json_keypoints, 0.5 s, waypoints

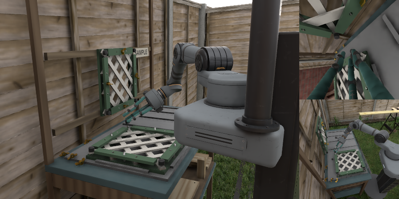R 659 -200 96, 51 69 -51, 54 -72 -43, 27. Base. Camera -196 720 476, 60 -77 -22, -79 -61 -1
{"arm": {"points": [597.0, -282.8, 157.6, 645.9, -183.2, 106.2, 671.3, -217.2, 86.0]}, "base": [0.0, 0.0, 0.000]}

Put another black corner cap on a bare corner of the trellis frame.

{"arm": {"points": [597.4, -283.1, 147.5, 648.0, -185.7, 94.8, 670.4, -215.7, 77.1]}}
